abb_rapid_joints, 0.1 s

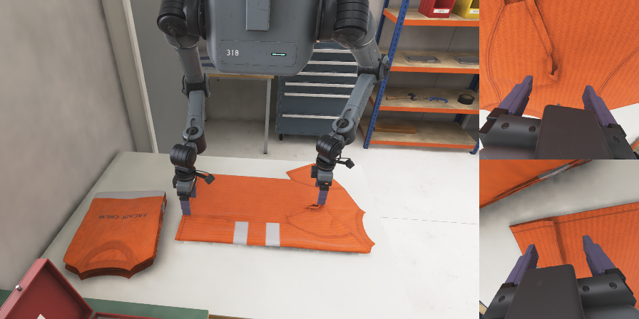R joints -36 2 -10 115 24 -79 73, 210 -221 81, 0 0 -100, -100 -4 0, 80. L joints -53 29 -11 122 -17 -63 -44, 84 253 78, -1 0 -100, -100 -1 1, 89. Torso joints 617. Base. Camera 1007 78 869, -80 -12 -58, -14 99 0
T_ROB_R: MoveAbsJ [-35.6,1.9,-10.2,115.2,24.1,-78.9,73.4], vmax, fine, tool0;
T_ROB_R: g_MoveTo 79.7;
T_ROB_L: MoveAbsJ [-53.1,28.6,-11.0,121.6,-16.9,-62.9,-44.4], vmax, fine, tool0;
T_ROB_L: g_MoveTo 88.7;
Set_torso [616.6];
Set_base [0.0,0.0,0.0];

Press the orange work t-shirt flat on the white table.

T_ROB_R: MoveAbsJ [-35.6,1.9,-10.1,115.2,24.1,-78.9,73.4], vmax, fine, tool0;
T_ROB_L: MoveAbsJ [-49.0,25.4,-9.4,119.3,-24.5,-66.2,-44.3], vmax, fine, tool0;
T_ROB_L: g_MoveTo 61.7;
Set_base [0.1,-0.1,0.0];
